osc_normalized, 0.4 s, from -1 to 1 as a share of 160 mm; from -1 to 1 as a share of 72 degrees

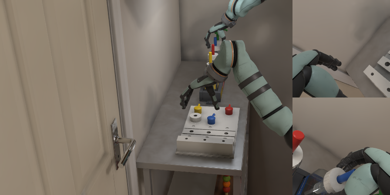R 609 -320 155, 0 0 -100, 99 -12 0, 47, tips 13 9 104, 20 69 105, 5 70 105. L 490 292 190, 0 1 -100, -100 -9 0, 81, tips 13 10 103, 18 -89 104, 3 -89 105. Base. Camera 121 1466 828, 38 -81 -44, -92 -39 -7

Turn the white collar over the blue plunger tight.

[0.002, 0.001, 0.004, -0.004, 0.000, 0.532, -0.19, 0.000, 0.000, 0.000, 0.000, 0.000, 0.000, 0.000, 0.000, 0.000, 0.000, -0.002, 0.000, 0.000, 0.000, 0.000, -1.00, 0.000, 0.000, 0.000, 0.000, 0.000, 0.000, 0.000, 0.000, 0.000, 0.000, 0.000, 0.000]
